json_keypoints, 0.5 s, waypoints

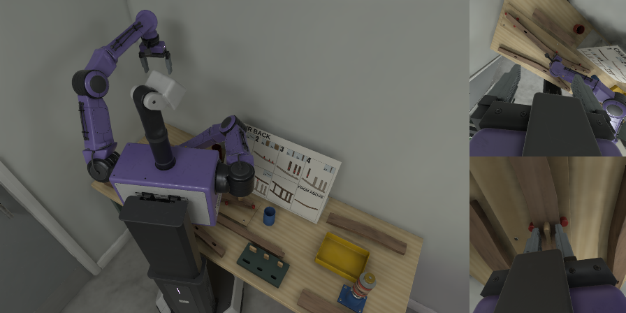R 369 86 65, 0 1 -100, -91 41 0, 28. L 529 168 625, 0 0 -100, 0 -100 0, 94. Base. Camera -565 -343 1381, 64 11 -76, 14 -99 -3
{"right": {"points": [368.2, 84.8, 185.2, 390.4, 76.0, 65.2, 346.7, 95.4, 65.2]}, "left": {"points": [528.8, 168.4, 745.4, 528.8, 111.4, 625.4, 528.8, 225.4, 625.4]}, "base": [0.0, 0.0, 0.000]}

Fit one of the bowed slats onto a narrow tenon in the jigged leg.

{"right": {"points": [367.9, 81.3, 212.5, 388.8, 72.3, 92.2, 345.1, 91.7, 92.7]}, "left": {"points": [528.6, 168.4, 745.4, 528.7, 111.5, 625.4, 528.7, 225.5, 625.4]}, "base": [0.1, 0.0, 0.001]}
